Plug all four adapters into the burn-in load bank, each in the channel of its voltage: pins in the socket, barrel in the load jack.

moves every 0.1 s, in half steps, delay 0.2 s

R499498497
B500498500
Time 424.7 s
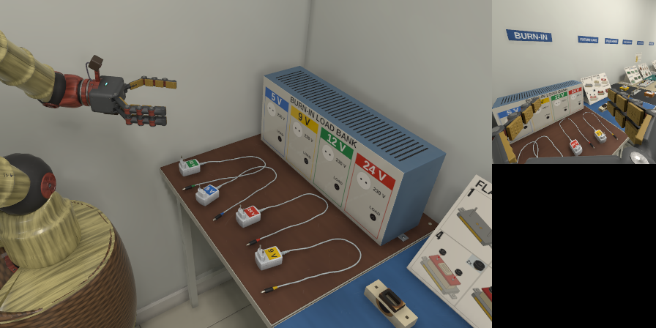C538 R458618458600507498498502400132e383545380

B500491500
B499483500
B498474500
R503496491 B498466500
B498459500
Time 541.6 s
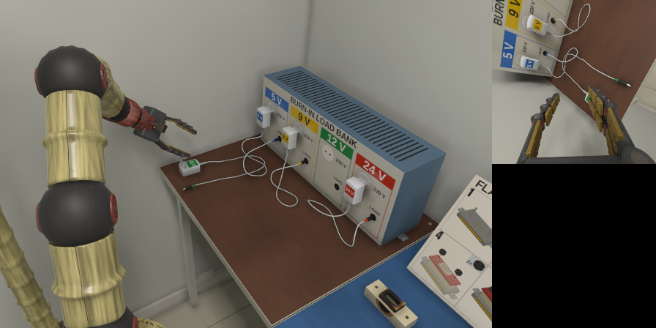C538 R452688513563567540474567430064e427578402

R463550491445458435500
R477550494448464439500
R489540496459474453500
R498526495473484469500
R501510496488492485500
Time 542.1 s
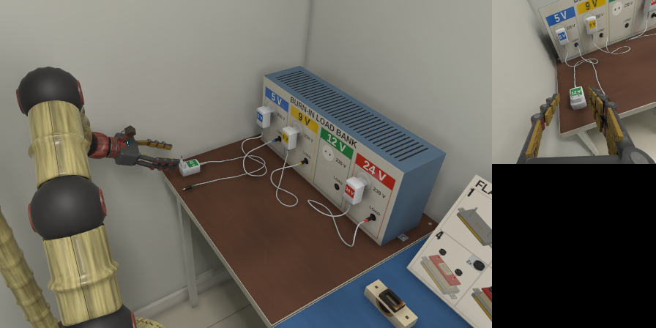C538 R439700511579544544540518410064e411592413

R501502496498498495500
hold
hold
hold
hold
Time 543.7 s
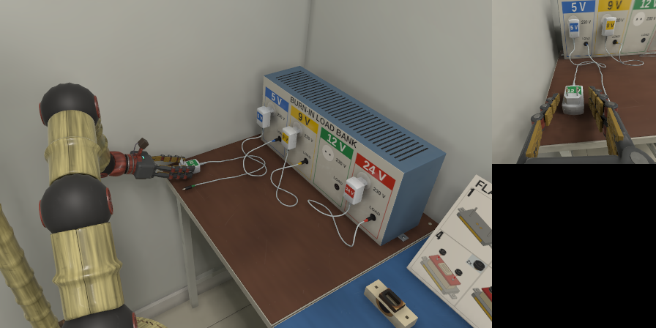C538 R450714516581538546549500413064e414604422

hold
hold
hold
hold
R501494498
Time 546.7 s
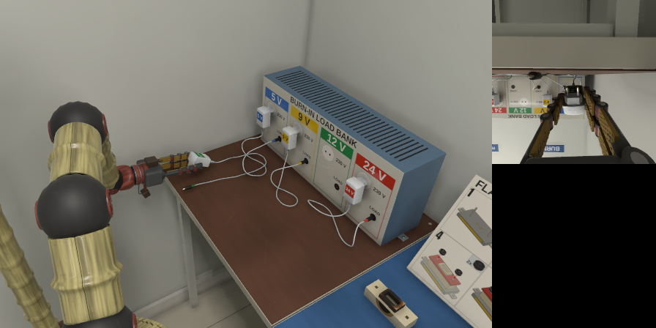C538 R458709514584514552447503585042e417612418

R499496497500500500500
hold
R499502497
R501506498
R501514498499500502500
R500518500
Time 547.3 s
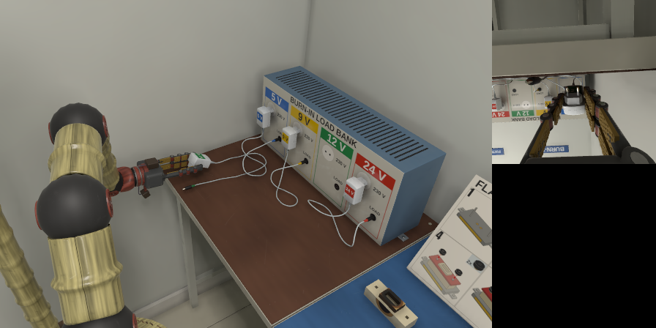C538 R458710513584514552447500585042e417614419

R499516497499500502500
R499510497499500502519
hold
hold
R501498498
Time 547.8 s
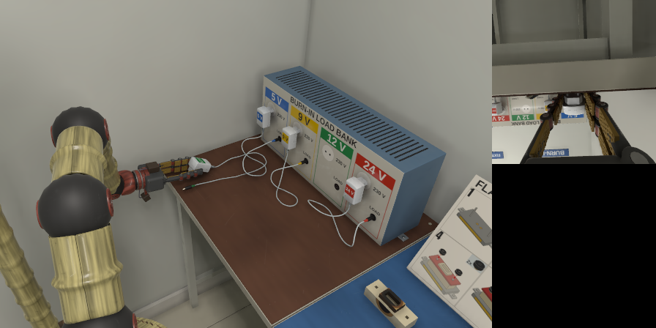C538 R458714514584515552447500585043e416616420

hold
hold
hold
R499492496495500507500
R499488496489500517500
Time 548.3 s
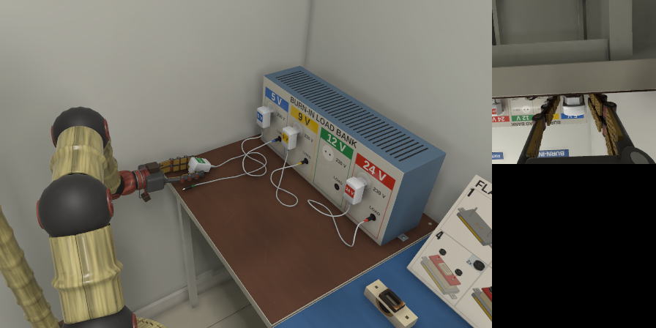C538 R458715514584516552447500585061e417616420

R499480496482500532500
R499478496474500542500
R499478496469500550500
R499480496465500555500
R499480497465500555500
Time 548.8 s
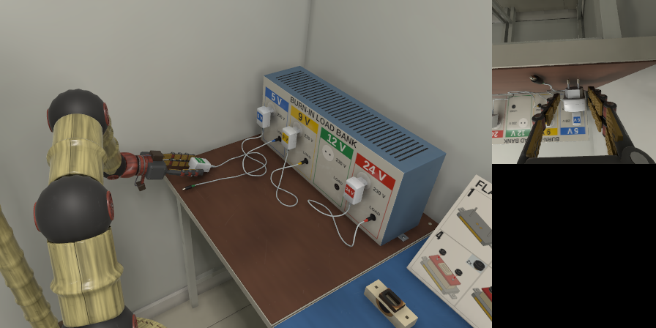C538 R458712513576544547447500585061e421603414

R499486497467502556500
R501490498467502556500
R502494501467500556500
R502498501468500552500
R501500498472500549500
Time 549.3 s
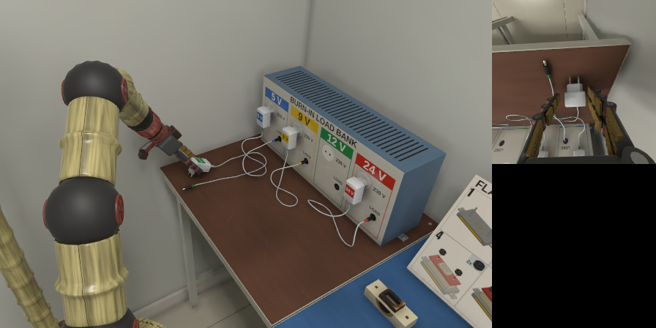C538 R458709513539589523448501585061e437586410

R498500499477498541500
R499498497485498529500
R499498496493500514500
hold
hold
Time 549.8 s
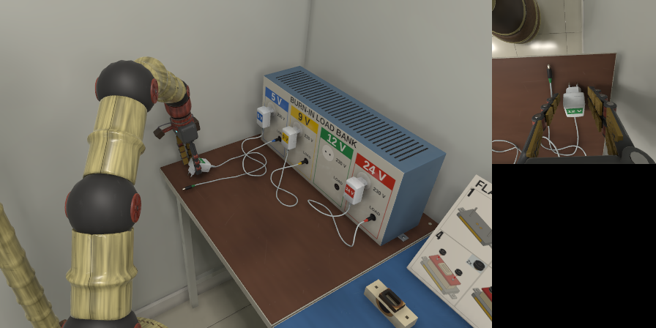C538 R458709514510599506447500585061e445589415

hold
hold
R501498498
R501498498
R501498498
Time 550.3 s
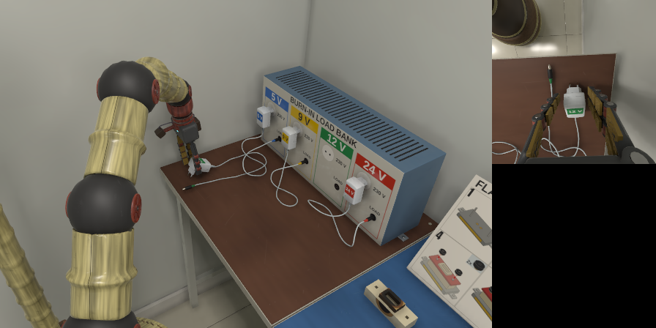C538 R458709514509599506447500585061e446589416

hold
hold
R501492498
R499488497500500500469
hold
hold
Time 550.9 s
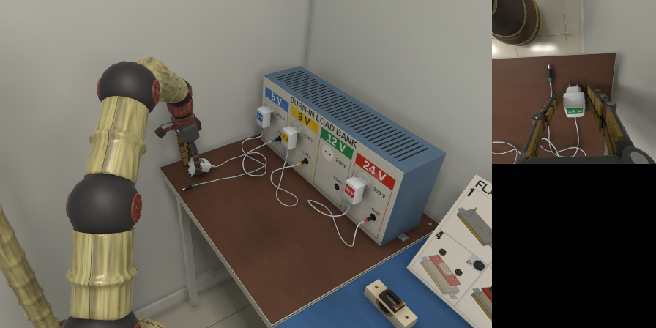C538 R458709514509599506447500585061e446590416

hold
hold
hold
hold
hold
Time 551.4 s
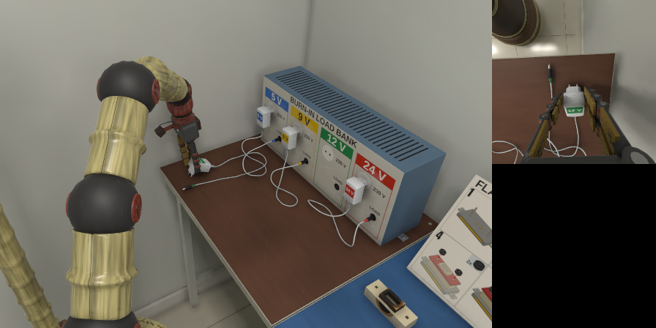C538 R458709514509599506447500585043e446589416

hold
hold
R501494496
R501484496
R501472496500498500500
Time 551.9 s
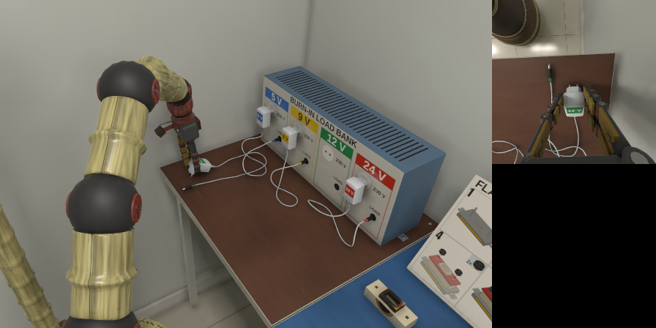C538 R458709514509599506447500585042e446589416

R505452498499492496500
R515436495499484491500
R533428486496466482500
R554430475491448471500
R574438461486436463500
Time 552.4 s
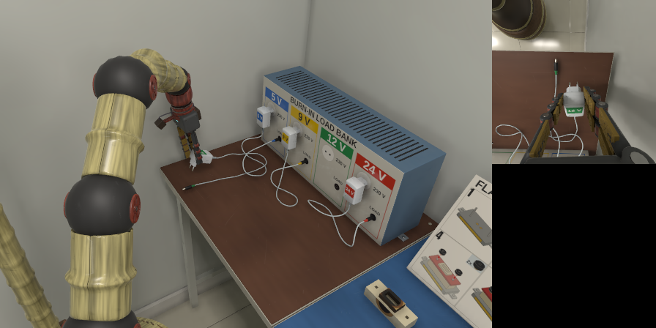C538 R461698513513599506440503580042e446586413

R587448447478430460500
R595458437471430462500
R597466433468430465500
R597474431463430467500
R597478431460428469500
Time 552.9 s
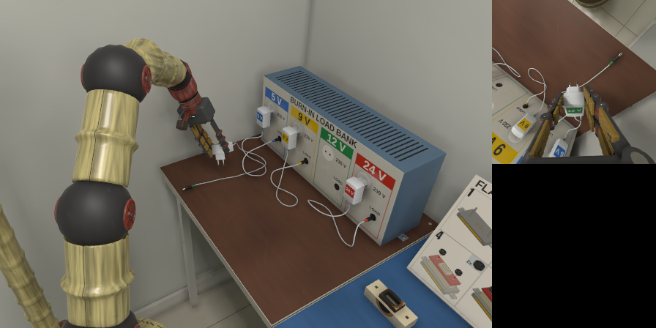C538 R482685501540592506411537527042e447576402

R598480434457424467500
R598482435455422467500
R596486441453420466500
R593490449453418466500
R588492457451418465500
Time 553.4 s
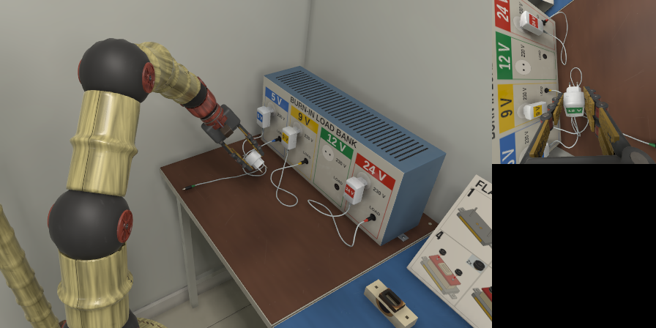C538 R511680483562578510440555442042e452568388

R582494466452418463500
R578496479453418460500
R572498490454420458500
R565498502459428462500
R560500511465440466500
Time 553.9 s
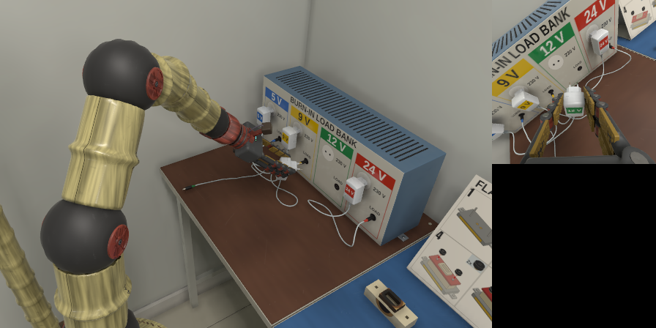C538 R533679476571563531519525405042e457566379

R553500517477458475500
R548498520488476485500
R536496517494488494500
R522498510
R509496503
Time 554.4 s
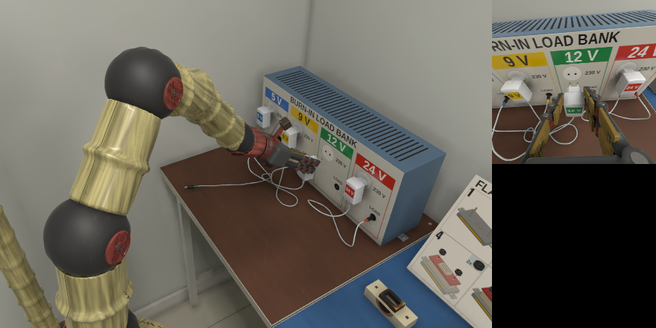C538 R547680481570557543553500415042e464569381

hold
R501496496
hold
hold
R502496501
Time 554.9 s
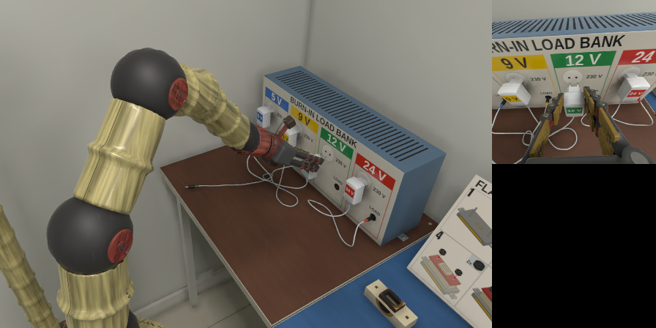C538 R548680482570557544553500415042e465569381

R505494504
R512494507498500499500
R517494511496500499500
R517492511
R516494508
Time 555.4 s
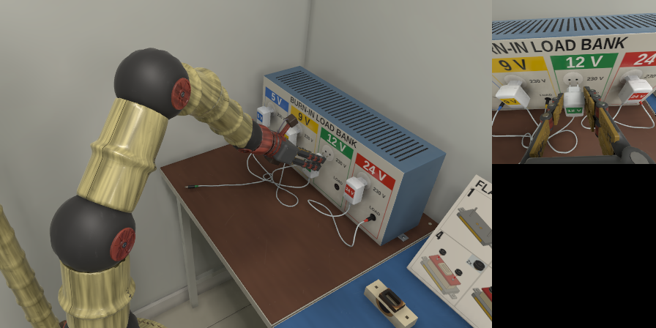C538 R551679484570558543553499415042e466570383

R513494505
R511496504
R508496503501498498500
hold
hold
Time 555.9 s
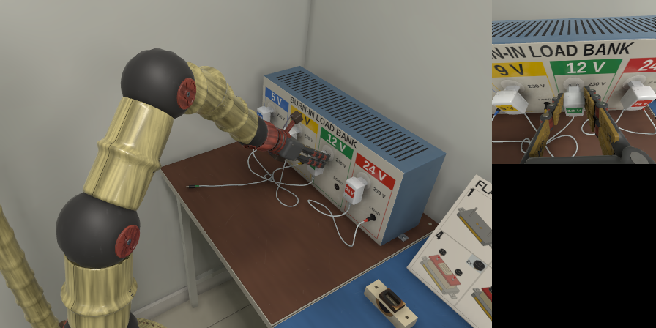C538 R554679486570558542553498415042e468571385

hold
R509496503
R516496508
R522498510
R526498511
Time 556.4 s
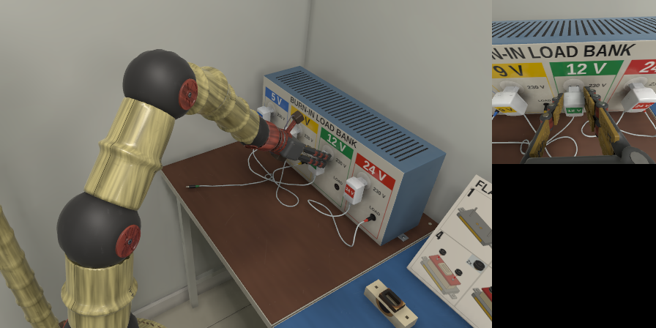C538 R554679487570558543553498415042e468571385

R524498511
hold
R506498502
R497498497
R496498494
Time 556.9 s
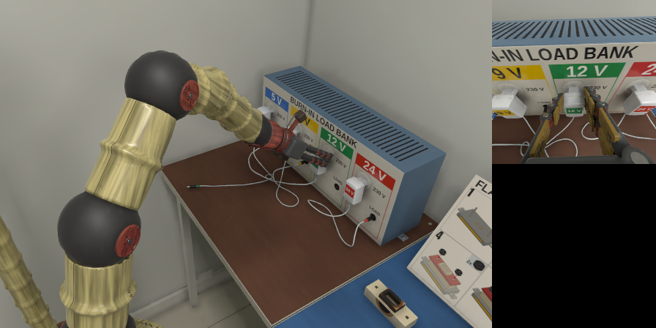C538 R556679487569558543554498416042e470572386

hold
hold
R499498496
R501498496500500500519
R503498497
hold
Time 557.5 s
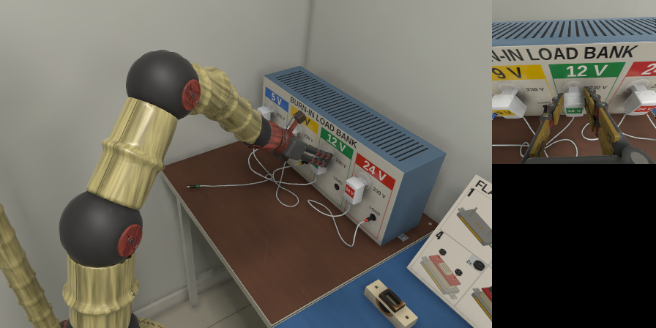C538 R556679487570557543554498416042e469572385

hold
hold
hold
hold
hold
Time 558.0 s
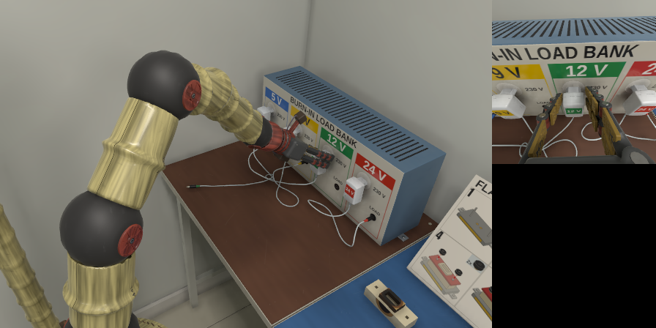C538 R556680487570558543554498416055e469572386

R497496497
R486494491
R475488482502500501467
R453482472501502503500
R431482467498502506500
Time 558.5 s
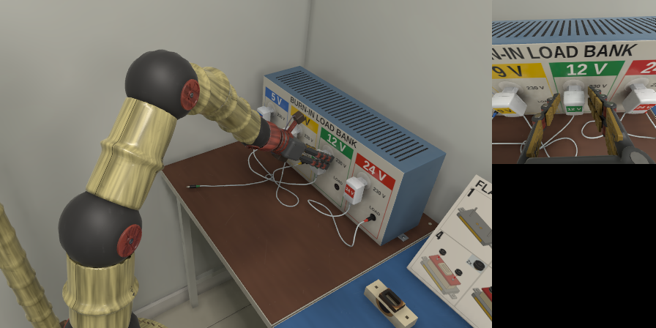C538 R554679487570557543554498416061e468571385

R410488478496504516500
R399496491495506526500
R389504507493508531500
R383512517492508535500
R379518524491510537500
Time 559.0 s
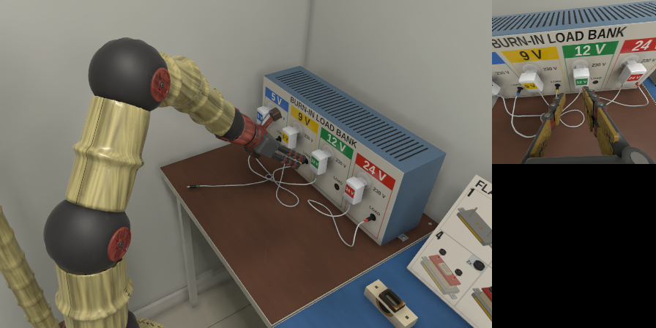C538 R529677482562569538549504413029e458563378

R380522527490510539500
R382524527488510538500
R382528525489510536500
R384534528489512536500
R385542529486512538500
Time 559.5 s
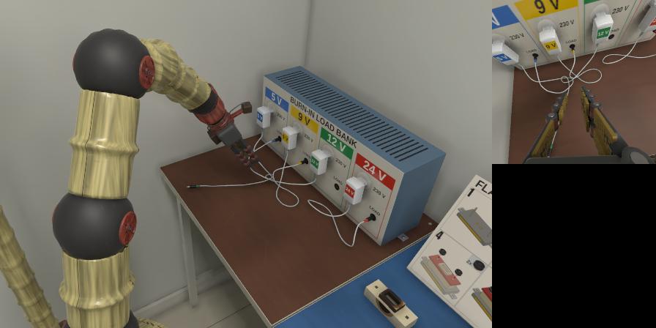C538 R497683489539588525537510408028e452564385

R392550529486514539500
R399560525483516541500
R412570519482516543500
R427574514481516542500
R453562506485512535500
